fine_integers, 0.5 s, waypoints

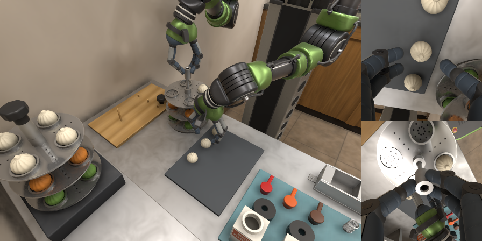R 490 -37 227, -6 11 -99, -93 36 10, 10, tips 0 -14 144, 12 13 146, -12 14 146. L 530 106 63, 0 0 -100, 32 -95 0, 47, tips 0 32 145, 12 -31 147, -12 -31 146. Base. Camera 876 417 575, -44 -57 -70, -77 64 -3
48984,-3655,22655,-17542,25855,1928,978,0,-1361,14421,1151,1278,14598,-1151,1377,14568,52965,10609,6295,-30953,-5149,5,4662,0,3248,14491,1151,-3141,14684,-1152,-3106,14636,0,0,0

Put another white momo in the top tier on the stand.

48935,-3661,19970,-17517,25804,2038,0,0,47,13821,1151,-108,14025,-1152,115,14085,52958,10597,3503,-30956,-5149,-24,2545,0,2148,14591,1151,-1918,14685,-1152,-1888,14692,-31,-22,0
